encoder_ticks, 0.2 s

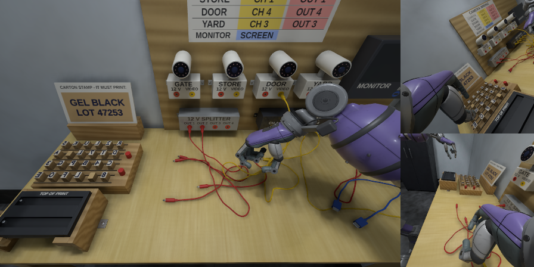R joints 73 48 -40 103 94 -86 -15, 437 -147 143, -37 6 -93, 42 90 -11, 13, tips 17 27 107, 17 67 107, 6 43 74, -10 40 66. L joints -25 57 67 113 108 -55 -37, 381 460 222, 35 -14 -93, -86 35 -38, 17, tips 15 -24 124, 16 -69 125, 6 -43 74, -10 -40 66. Torso joints 410. Base. Head 0 43. Camera 177 0 516, 74 0 -68, 0 -100 0
2884,2593,1590,3220,3120,1067,1879,13,17,27,107,17,67,107,6,43,74,-10,40,66,1766,2692,2811,3330,3271,1419,1625,17,15,-24,124,16,-69,125,6,-43,74,-10,-40,66,410,0,0,2048,2047,2532

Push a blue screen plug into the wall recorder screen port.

2813,2574,1581,3153,3129,1094,1674,13,17,27,106,17,67,108,6,44,74,-10,40,66,1765,2692,2810,3330,3271,1419,1625,17,15,-25,124,15,-69,125,6,-43,74,-10,-40,67,410,0,0,2048,2047,2532
